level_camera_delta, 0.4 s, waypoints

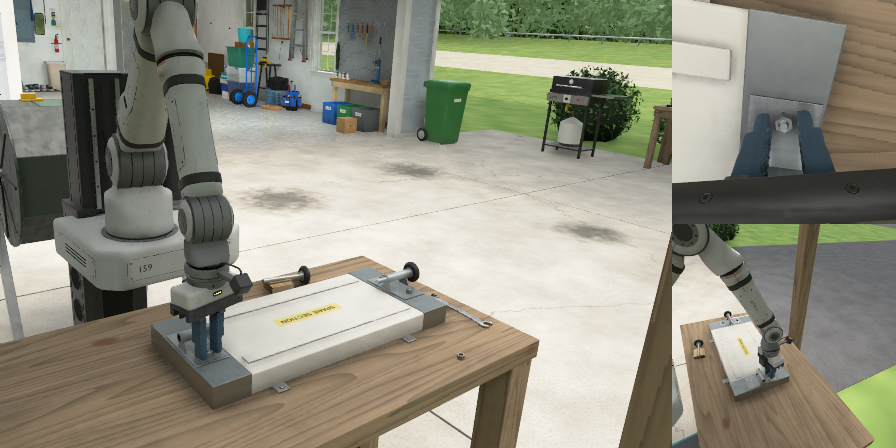R -182 502 855, 0 100 0, -61 0 -79, 21. Base. Camera 563, 2 31 95, 100 -6 0

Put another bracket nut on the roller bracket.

R519477503500478499500 B500500500
